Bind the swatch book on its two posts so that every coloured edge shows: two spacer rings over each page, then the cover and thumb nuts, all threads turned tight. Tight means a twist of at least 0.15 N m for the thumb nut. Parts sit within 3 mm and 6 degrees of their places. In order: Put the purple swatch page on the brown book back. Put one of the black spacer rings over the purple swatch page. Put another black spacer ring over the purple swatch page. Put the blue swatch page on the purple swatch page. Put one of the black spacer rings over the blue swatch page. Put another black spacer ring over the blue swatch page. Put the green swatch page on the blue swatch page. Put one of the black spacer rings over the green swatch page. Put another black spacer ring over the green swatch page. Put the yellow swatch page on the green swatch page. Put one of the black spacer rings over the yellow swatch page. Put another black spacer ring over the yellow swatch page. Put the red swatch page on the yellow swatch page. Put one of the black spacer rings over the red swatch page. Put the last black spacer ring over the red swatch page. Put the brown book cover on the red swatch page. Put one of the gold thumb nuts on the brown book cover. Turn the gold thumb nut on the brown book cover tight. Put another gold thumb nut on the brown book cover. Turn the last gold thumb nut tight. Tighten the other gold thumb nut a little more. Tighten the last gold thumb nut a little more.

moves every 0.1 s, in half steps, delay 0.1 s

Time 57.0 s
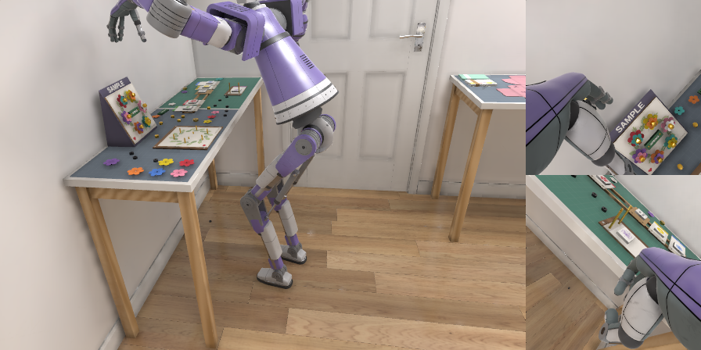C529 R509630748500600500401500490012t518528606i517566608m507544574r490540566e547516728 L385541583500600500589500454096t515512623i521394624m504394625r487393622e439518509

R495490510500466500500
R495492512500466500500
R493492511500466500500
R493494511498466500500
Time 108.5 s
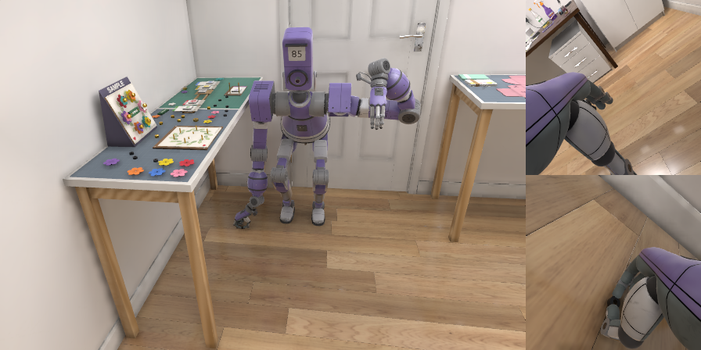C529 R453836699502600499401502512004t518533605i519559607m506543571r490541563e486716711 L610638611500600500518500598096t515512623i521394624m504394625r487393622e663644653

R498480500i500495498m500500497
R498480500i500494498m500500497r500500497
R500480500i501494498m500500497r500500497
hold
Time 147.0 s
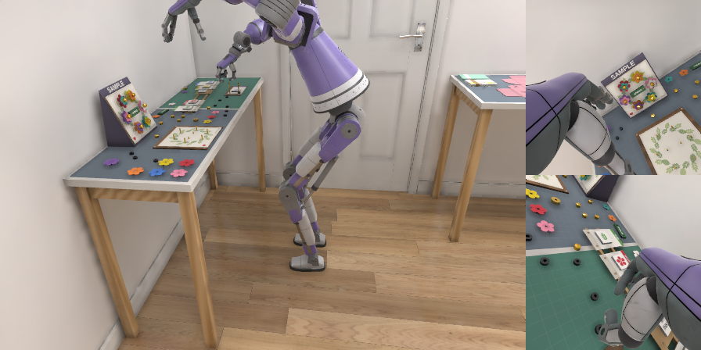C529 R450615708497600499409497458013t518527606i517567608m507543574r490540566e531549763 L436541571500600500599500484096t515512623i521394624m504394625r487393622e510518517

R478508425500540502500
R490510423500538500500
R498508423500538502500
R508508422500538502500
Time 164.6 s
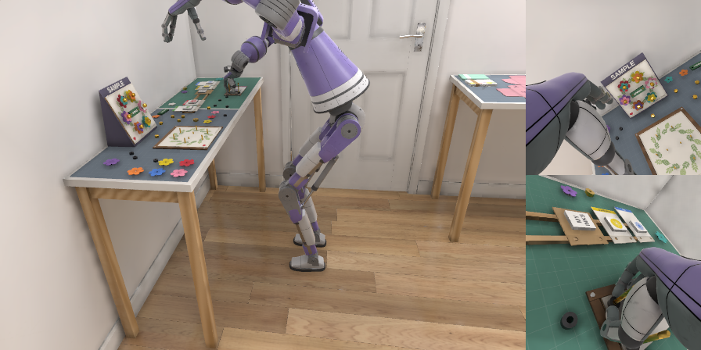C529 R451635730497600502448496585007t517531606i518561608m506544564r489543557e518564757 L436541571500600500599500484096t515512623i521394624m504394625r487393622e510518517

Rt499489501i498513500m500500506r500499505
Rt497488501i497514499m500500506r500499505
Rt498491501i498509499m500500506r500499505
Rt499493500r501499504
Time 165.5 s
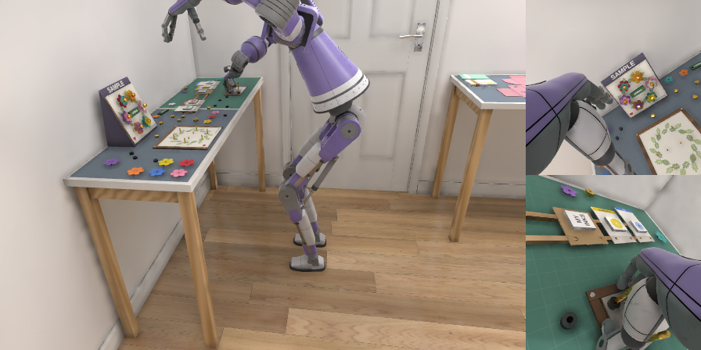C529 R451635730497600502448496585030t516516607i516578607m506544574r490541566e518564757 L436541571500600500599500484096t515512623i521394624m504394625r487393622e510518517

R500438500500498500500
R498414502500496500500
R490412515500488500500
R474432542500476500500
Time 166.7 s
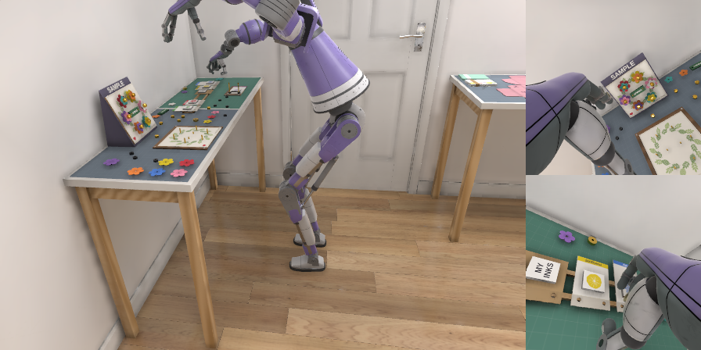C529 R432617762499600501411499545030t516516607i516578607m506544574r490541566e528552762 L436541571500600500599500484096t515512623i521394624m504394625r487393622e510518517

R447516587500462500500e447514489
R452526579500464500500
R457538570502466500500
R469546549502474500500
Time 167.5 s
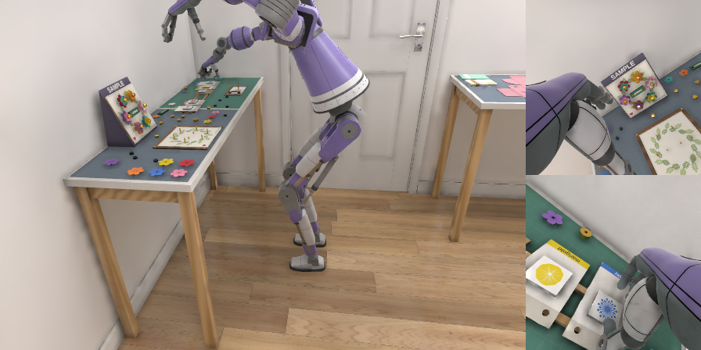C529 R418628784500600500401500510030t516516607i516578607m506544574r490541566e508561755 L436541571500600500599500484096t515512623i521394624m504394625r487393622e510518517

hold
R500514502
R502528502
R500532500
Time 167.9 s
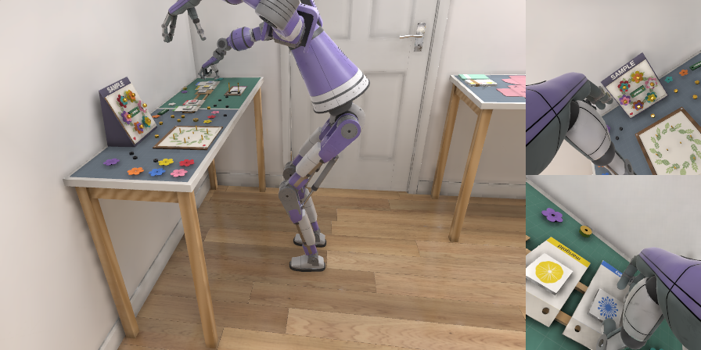C529 R418629784500600500401500511030t516516607i516578607m506544574r490541566e507561755 L436541571500600500599500484096t515512623i521394624m504394625r487393622e510518517

R500526500
R500514500
hold
hold
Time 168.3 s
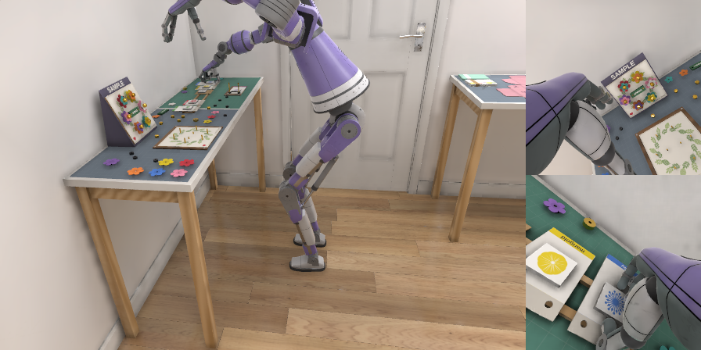C529 R418634784500600500401500511029t516516607i516578607m506544574r490541566e506564753 L436541570500600500599500484096t515512623i521394624m504394625r487393622e510518517

Rt500504499i500497500
Rt500506499i500495500
hold
Ri500495500
Rt500498500i500500501
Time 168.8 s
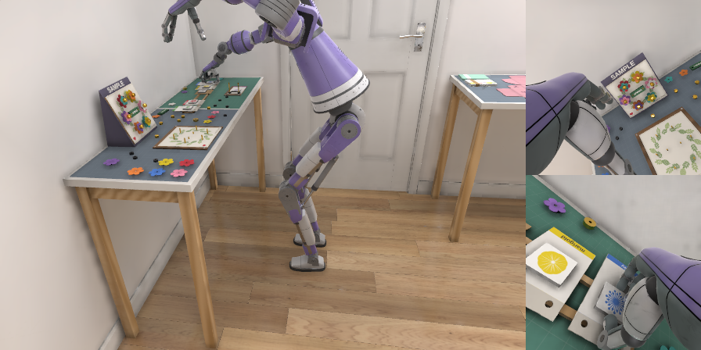C529 R418634784500600500401500511022t516521606i516573607m506544574r490541566e506564753 L436541571500600500599500484096t515512623i521394624m504394625r487393622e510518517

Rt500500499i500498500m500500499
Rt500503499i500496498m500500497r500500497
Rt500505499i501494498
Rm500500497
Rt501506499i501494499m500500497r500500497
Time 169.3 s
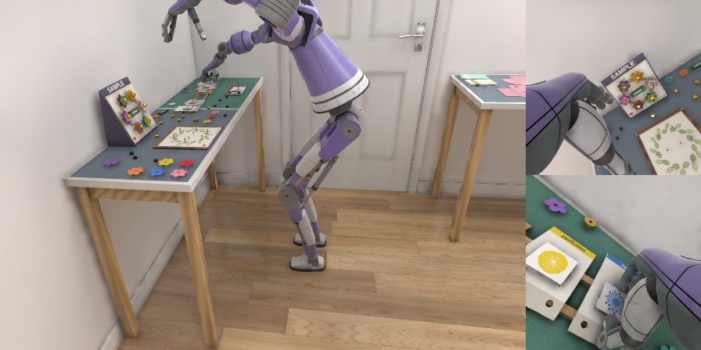C529 R418634784500600500401500511022t516521606i517572607m506544571r490541563e506564753 L436541571500600500599500484096t515512623i521394624m504394625r487393622e510518517

R500496500m500500497
R500480500m500500497r500500497
R500462500500504500500m500500497r500500497
R502450496500518500500
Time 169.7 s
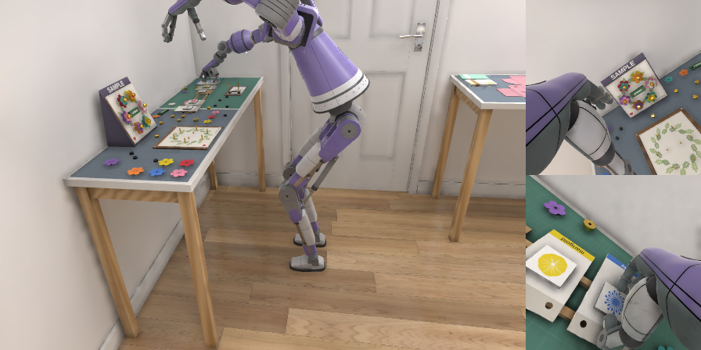C529 R419632784500600500401500511021t517521606i517572607m507544567r490541560e507563754 L436541571500600500599500484096t515512623i521394624m504394625r487393622e510518517

R509450489500530500500m500500497r500501497
R518458482498538500500
R527466473498540500500
R532476467498540500500i501494498m500501498r499501499
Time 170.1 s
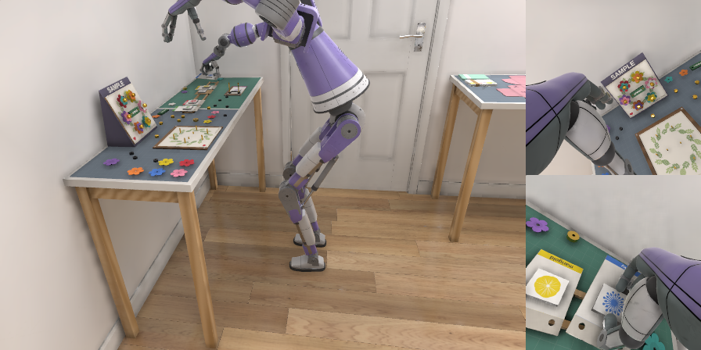C529 R421622782500600500405500532021t517521606i517572607m507544564r490542556e513557758 L436541571500600500599500484096t515512623i521394624m504394625r487393622e510518517

R534480465500540500500
R536486463500542500500
R534490463498540500500
R534494463498540500500e516492504
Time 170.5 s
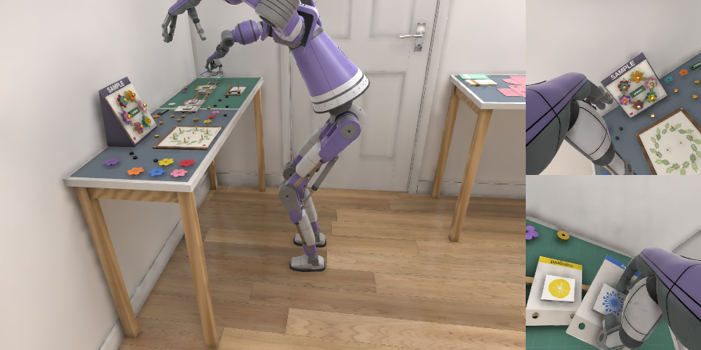C529 R429618774500600501419500558022t517521606i517572607m507545563r489542556e521553761 L436541571500600500599500484096t515512623i521394624m504394625r487393622e510518517

R536496463500540500500e508490503
R536494461500540500500
R536494463498540500500
R536494463498540498500
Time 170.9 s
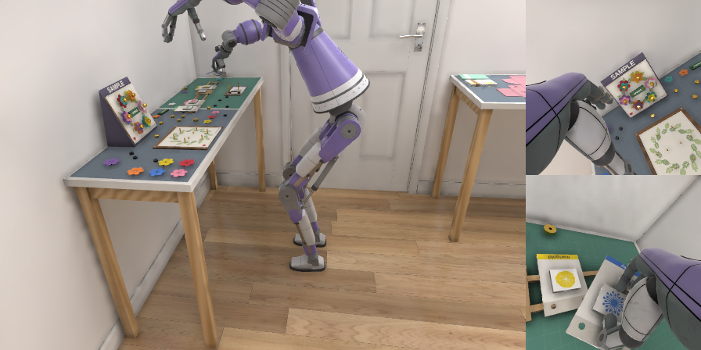C529 R436617766499600500438499579022t517521606i517572607m507545563r489542556e524552762 L436541571500600500599500484096t515512623i521394624m504394625r487393622e510518517

R538496462500540498500
R536496461500540498500
R536494463500540498500
R534494463498540500500
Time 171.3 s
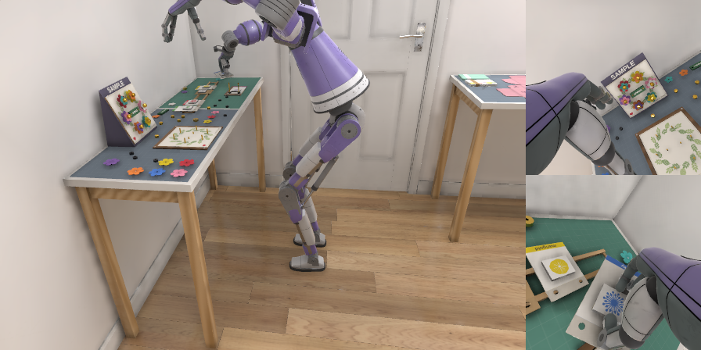C529 R444616759500600501464499593022t517521606i517572607m507545563r489542556e523552761 L436541571500600500599500484096t515512623i521394624m504394625r487393622e510518517

R536496461498540500500
R536496461498540498500
R536496461500538498500
R534498463500538498500
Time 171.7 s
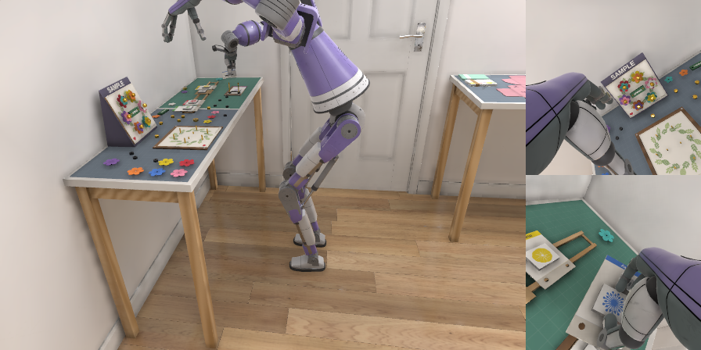C529 R452615751499600500492500600022t517521606i517572607m507545563r489542556e520554760 L436541571500600500599500484096t515512623i521394624m504394625r487393622e510518517

R536502463500538498500
R532512465498530498500e483506494
R527520471498518500500
R516514484
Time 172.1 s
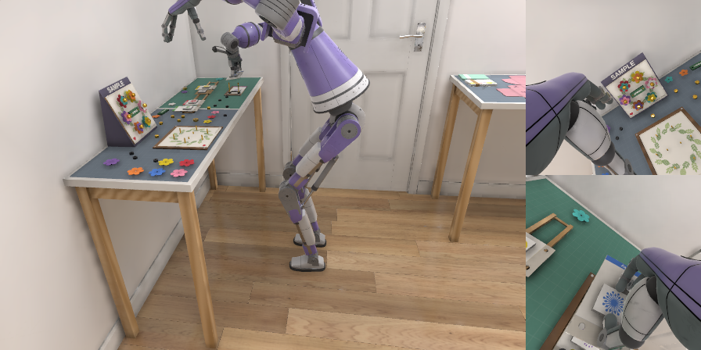C529 R459616744500600500516500599022t517521606i517572607m507545563r489542556e516556759 L436541571500600500599500484096t515512623i521394624m504394625r487393622e510518517

R507506493
R502500500500500498500
R500500500
hold
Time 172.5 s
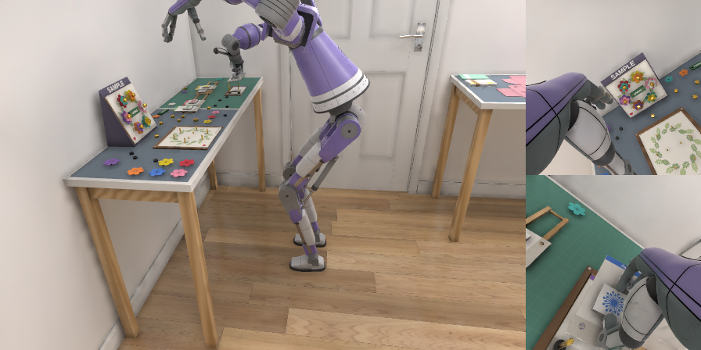C529 R460617742500600500518500598022t517521606i517572607m507545563r489542556e516557759 L436541571500600500599500484096t515512623i521394624m504394625r487393622e510518517

hold
R500502496500500504500
R499504492499502508500
R499504490499502510500
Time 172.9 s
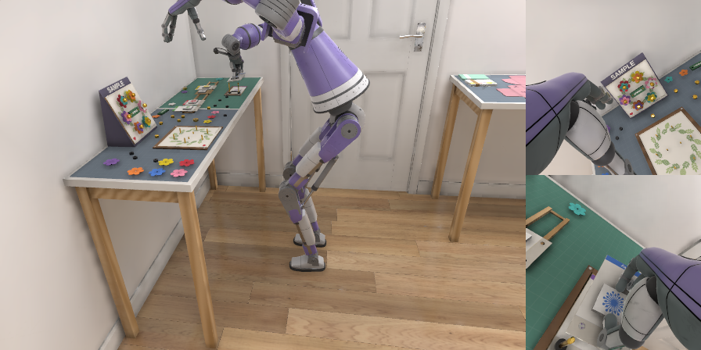C529 R460617742499600500518500598022t517521606i517572607m507545563r489542556e516557759 L436541571500600500599500484096t515512623i521394624m504394625r487393622e510518517

R497502488499500510500
R497502488499500510500
R497504490499502510500
R499504490499502510500
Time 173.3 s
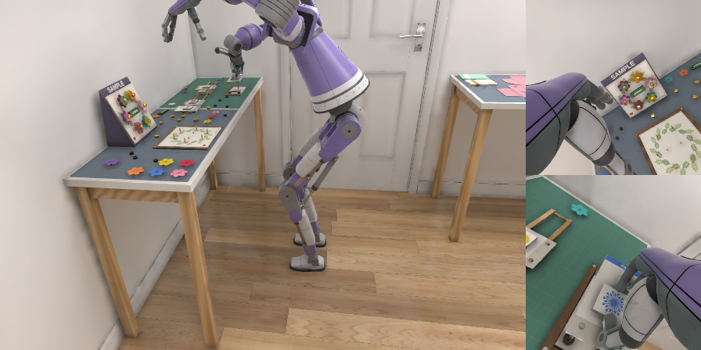C529 R459618739491600499519502598022t517521606i517572607m507545563r489542556e517557759 L436541571500600500599500484096t515512623i521394624m504394625r487393622e510518517

R499504494
R500498504500500496500
hold
hold
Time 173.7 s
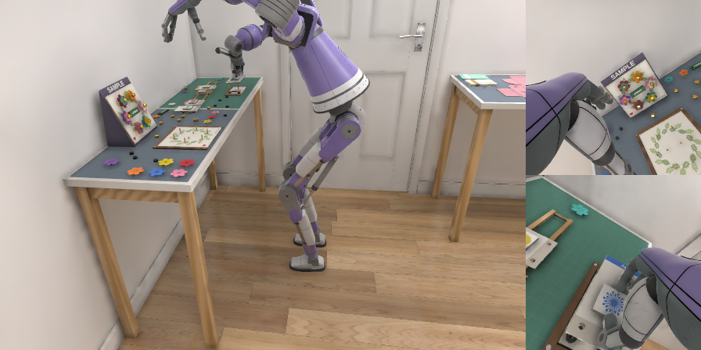C529 R459618739490600499519503598022t517521606i517572607m507545563r489542556e517558759 L436541571500600500599500484096t515512623i521394624m504394625r487393622e510518517

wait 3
R500502498500500502500
R502504496501500506500
R502506496501500506500
R502506498
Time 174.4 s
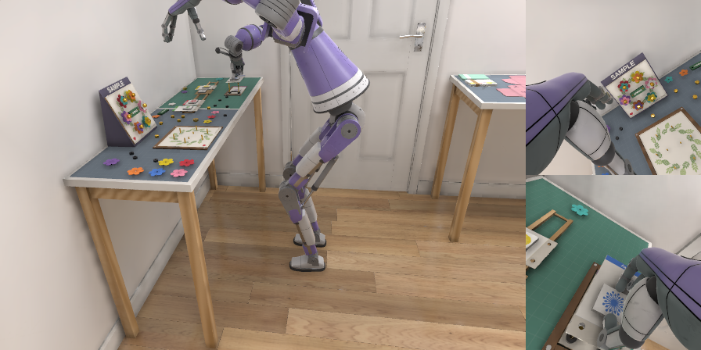C529 R459619738489599500519503598022t517521606i517572607m507545563r489542556e517558759 L436541571500600500599500484096t515512623i521394624m504394625r487393622e510518517

R500506500
R500504502
R502504500
R502506500
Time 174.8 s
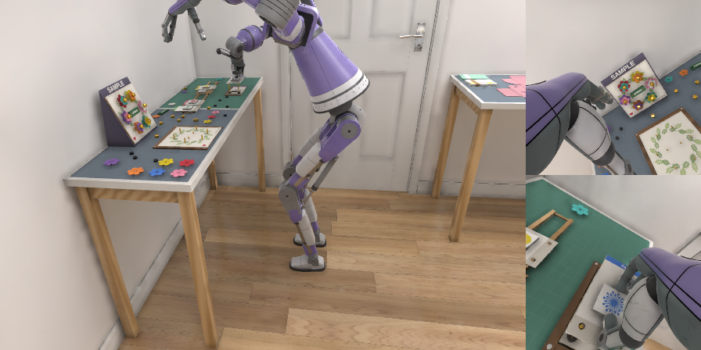C529 R460620738487599500519503598022t517521606i517572607m507545563r489542556e518558759 L436541571500600500599500484096t515512623i521394624m504394625r487393622e510518517

R500508500
R500510500
R500512500
R500512500
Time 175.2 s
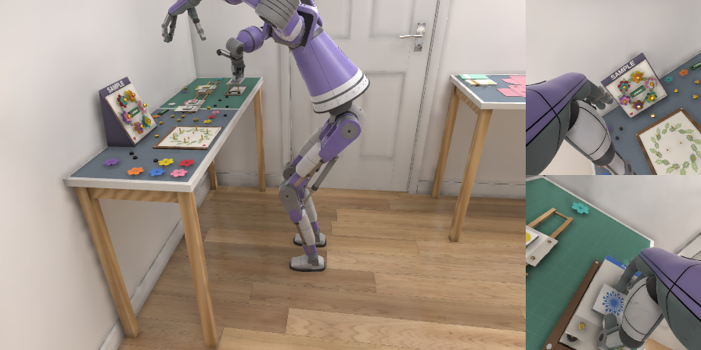C529 R460621738487599500519503598022t517521606i517572607m507545563r489542556e518559759 L436541571500600500599500484096t515512623i521394624m504394625r487393622e510518517

R500512500
R500512500t499506497i500494499r500501500
R500512500
R500512500
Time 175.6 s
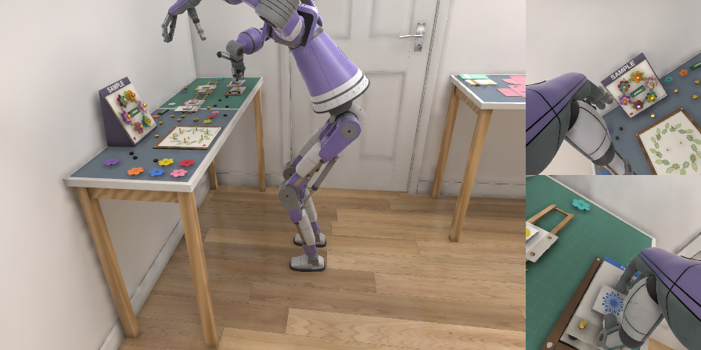C529 R460624738487599500519503598022t517522606i517572608m507545563r489543556e517560759 L436541571500600500599500484096t515512623i521394624m504394625r487393622e510518517

R500512500
R500512500
R500512500
R500512500
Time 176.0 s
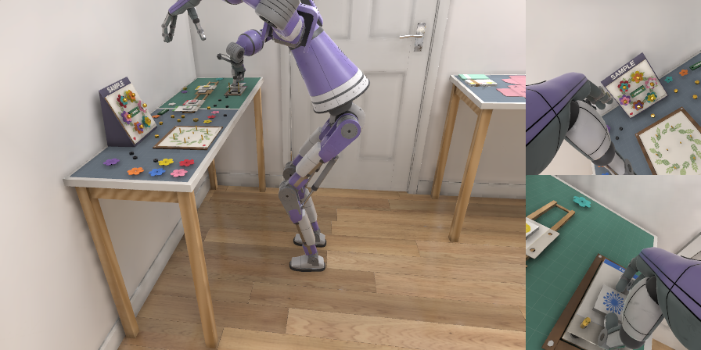C529 R460626738487599500519503598021t516522605i516573609m507545563r489543556e517561758 L436541571500600500599500484096t515512623i521394624m504394625r487393622e510518517

R500512500
R500512500
R500512500
R500512500
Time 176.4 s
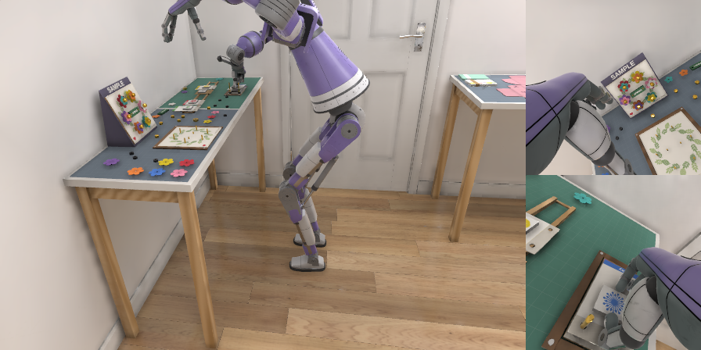C529 R460629738487599500519503598021t516522605i516573609m507545563r489543556e517562758 L436541571500600500599500484096t515512623i521394624m504394625r487393622e510518517

R500512500
R500512500
R500512500
R500500500t500505499
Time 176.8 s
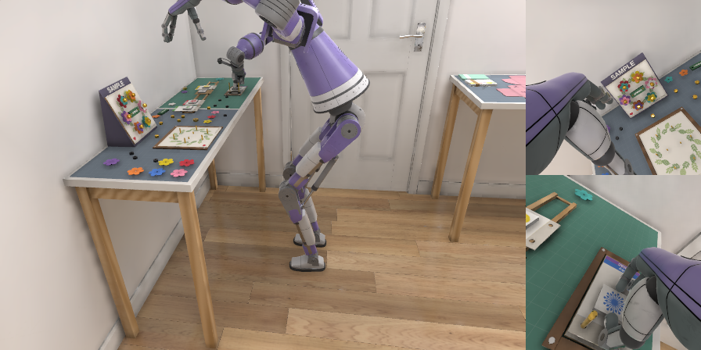C529 R460631738487599500519503598021t516522605i516573608m507545563r489543556e516563758 L436541571500600500599500484096t515512623i521394624m504394625r487393622e510518517

hold
hold
hold
hold
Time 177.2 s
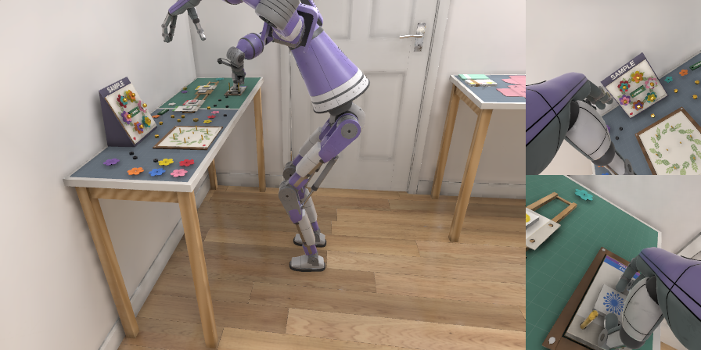C529 R460631738487599500519503598021t516522606i516572608m507545563r489543556e516563758 L436541571500600500599500484096t515512623i521394624m504394625r487393622e510518517

hold
Rt500504499i501494498
Rt500502499i500497499
Rt500499500i500501500
hold
Rt500498500i500502500
Rt500497500i500503500
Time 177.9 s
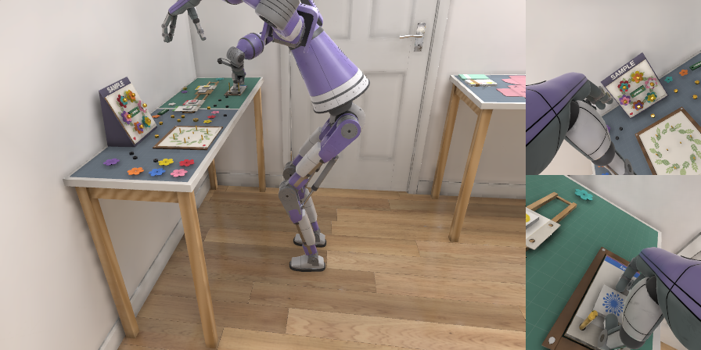C529 R460631738487599500519503598023t516521606i516573608m507545563r489543556e517563758 L436541571500600500599500484096t515512623i521394624m504394625r487393622e510518517

Rt500496501i500504500m500499505r500498504
Rm500499506r501497506
Rm500500506r501497507
Ri500500499m500500506r500499506
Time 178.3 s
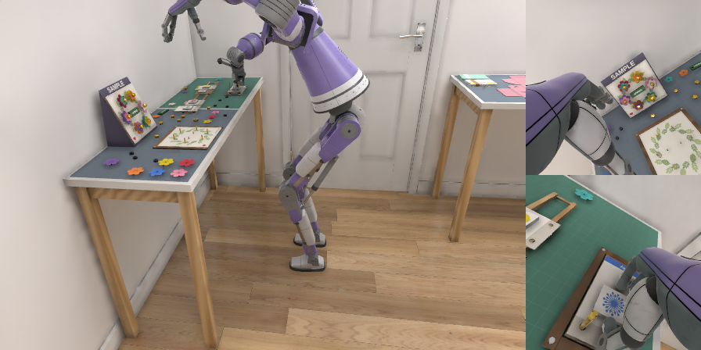C529 R460631738487599500519503598028t516517607i516577608m507544568r490541560e517563758 L436541571500600500599500484096t515512623i521394624m504394625r487393622e510518517

R500496500m500500505r500500504
R500478500m500499504
R500454500r500500501
R498434500500494500500r500500501
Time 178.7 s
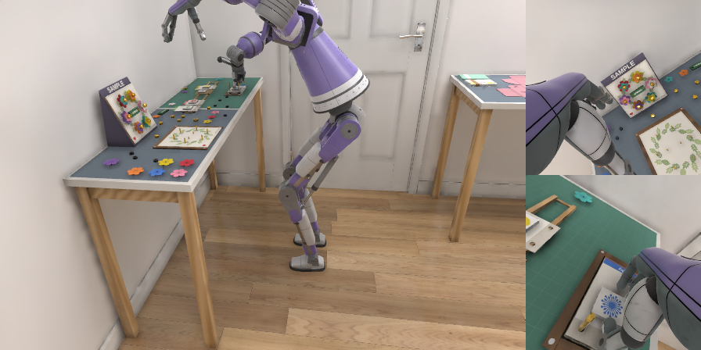C529 R460628738487599500519503598028t516517607i516577607m507544573r490540565e517562758 L436541571500600500599500484096t515512623i521394624m504394625r487393622e510518517

R494424497500484500500
R483436492502474500500
R469456485504466498500
R458476478504462498500
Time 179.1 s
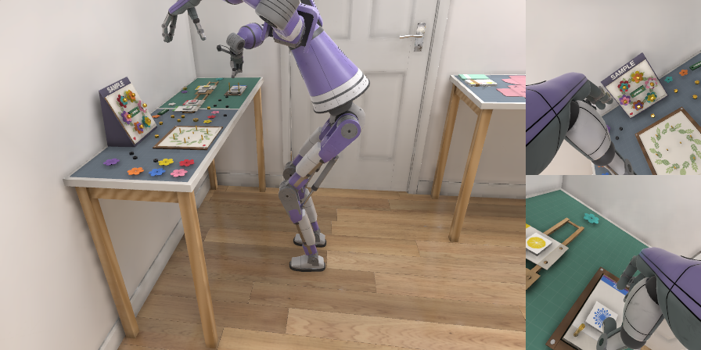C529 R457615737487599499506502600028t516517607i516577607m507543574r490540566e519557760 L436541571500600500599500484096t515512623i521394624m504394625r487393622e510518517

R450486475504460500500
R453496471502460500500e479498494
R455500465502460500500e477498494
R462500460502462500500e477502492
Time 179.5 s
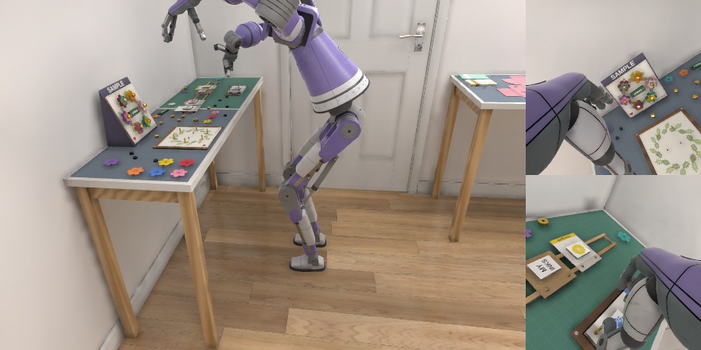C529 R448612731489599498477499597028t516517607i516577607m507543574r490540566e515557758 L436541571500600500599500484096t515512623i521394624m504394625r487393622e510518517

R466500454504462500500e477504492
R471498449504460500500
R477500447502460500500
R483500446502462500500
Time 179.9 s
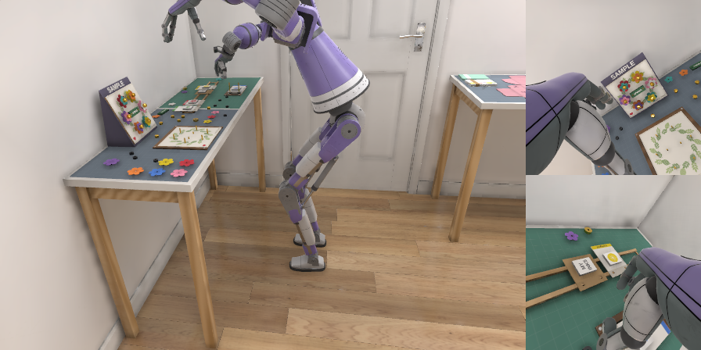C529 R441612722490599497451497587028t516517607i516577607m507543574r490540566e509557756 L436541571500600500599500484096t515512623i521394624m504394625r487393622e510518517

R486500444502462500500
R488500444502462500500
R492500445502462500500
R496500443504462500500
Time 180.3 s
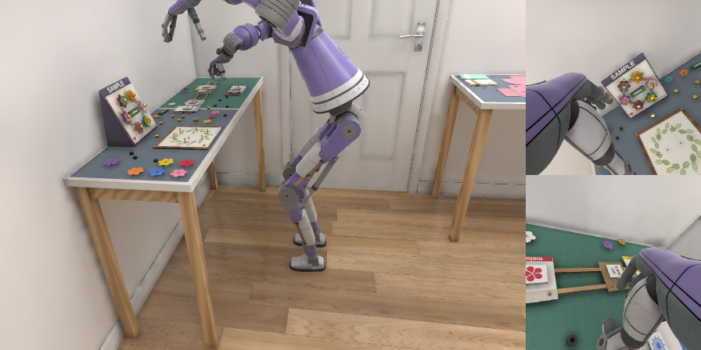C529 R438612710491600497429496570028t516517607i516577607m507543574r490540566e506559755 L436541571500600500599500484096t515512623i521394624m504394625r487393622e510518517

R498500441504460500500e485498492
R500500444502460500500e487496493
R504500444502462498500e486498495
R510502443502462498500e488502495
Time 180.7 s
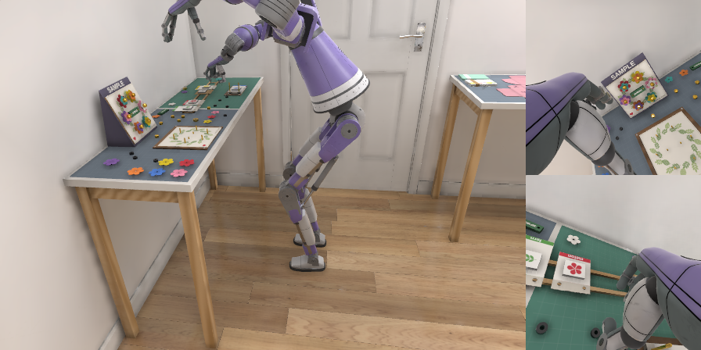C529 R438612698492600497412494546028t516517607i516577607m507543574r490540566e503559753 L436541571500600500599500484096t515512623i521394624m504394625r487393622e510518517

R513498447502462500500e492500495
R521500450502462500500e498498500
R529500453502462500500
R535506455502460500500
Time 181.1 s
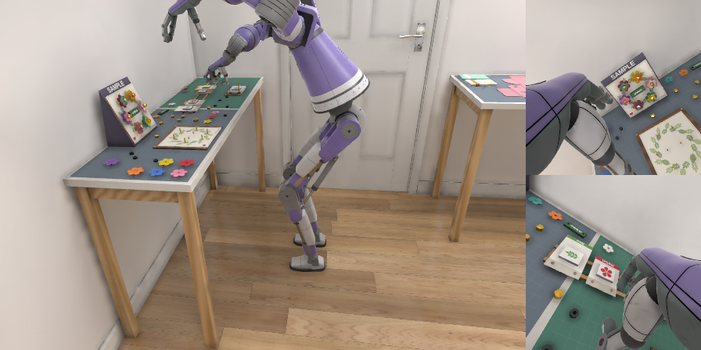C529 R441612687493600497402494520028t516517607i516577607m507543574r490540566e501559752 L436541571500600500599500484096t515512623i521394624m504394625r487393622e510518517

R538516462502462498500
R533528469502462498500
R527540477502460500500
R520550484502460500500
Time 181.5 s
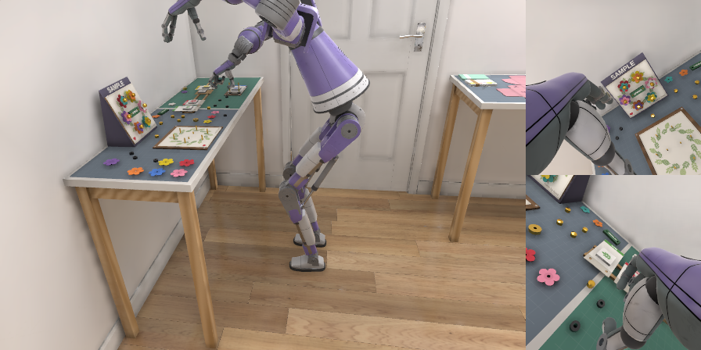C529 R448616679495600497400494492028t516517607i516577607m507543574r490540566e503560753 L436541571500600500599500484096t515512623i521394624m504394625r487393622e510518517

R513554489502462498500
R507554493502472498500e506508501
R504552496502482500500e502510498
R502536498500490500500
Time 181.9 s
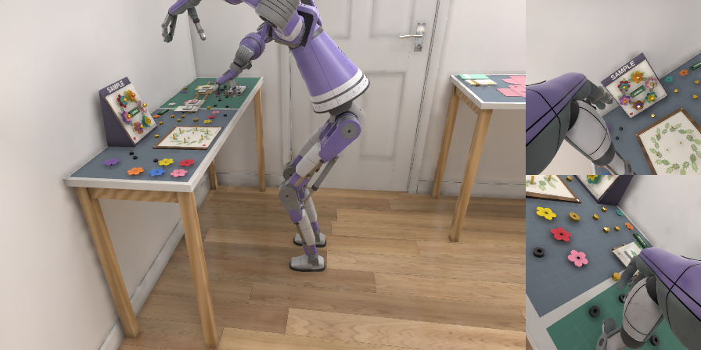C529 R451626677496600498405495470028t516517607i516577607m507543574r490540566e506563753 L436541571500600500599500484096t515512623i521394624m504394625r487393622e510518517

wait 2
R500500500
Rt500501499i500499500
R500502498t501506499i501493500
R500506496i501490501
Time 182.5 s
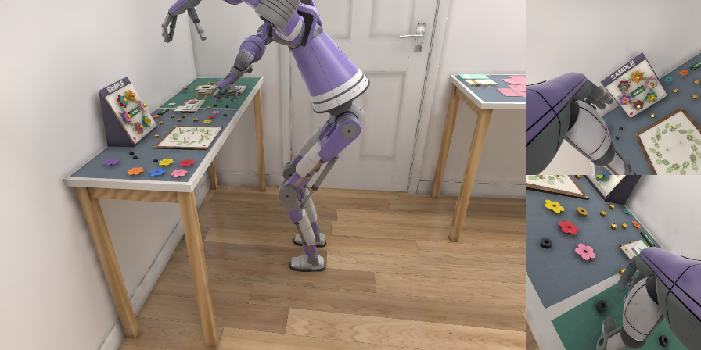C529 R451631677496600498406495465027t516517607i516577607m507543574r490540566e506564753 L436541571500600500599500484096t515512623i521394624m504394625r487393622e510518517

R501508494i500495500
R501508494i500496500
R503510494
R502510496t500501500
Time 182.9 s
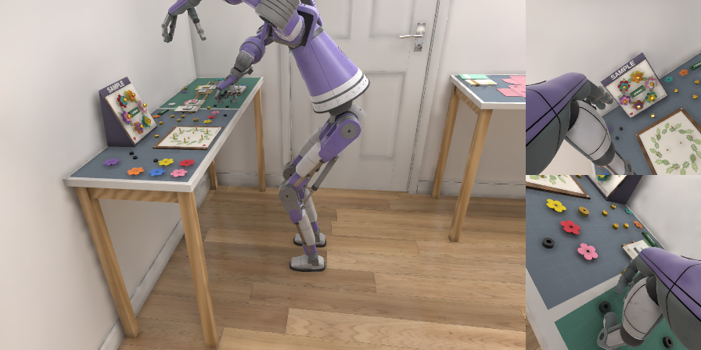C529 R451632676496600498406495465018t517523606i517569608m507543574r490540566e505565752 L436541571500600500599500484096t515512623i521394624m504394625r487393622e510518517

R500510498t500503500
R500510498t500501500
R500512498t500502500i501497499r500500499
R500512500t500502500i500499500r499500500
